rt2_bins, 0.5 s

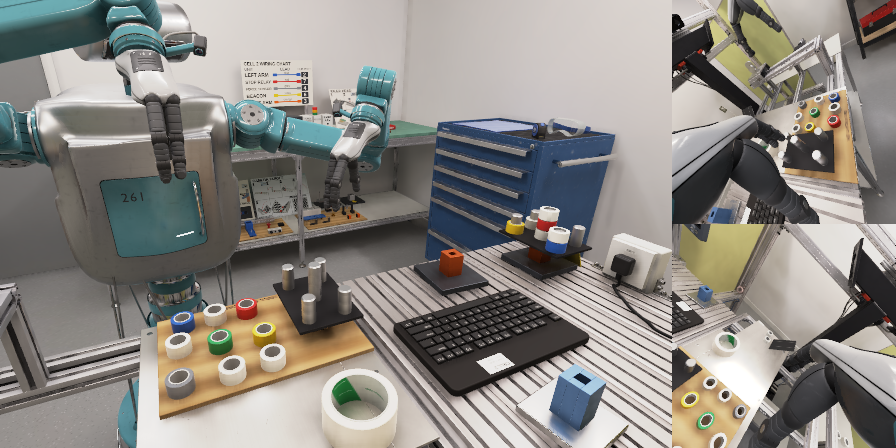R 517 37 339, 0 0 -100, 100 0 0, 96, tips 15 -12 123, 21 106 124, 4 106 125. L 433 337 225, -1 -2 -100, -64 77 0, 96, tips 15 12 123, 24 -105 124, 6 -106 125. Camera 1064 21 453, -84 39 -38, 43 90 0

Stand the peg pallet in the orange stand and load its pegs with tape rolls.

0 128 128 128 128 128 128 0 128 128 128 128 128 128 128 128 128 132 120 127 131 125 117 0 128 128 128 128 128 128 128 128 128
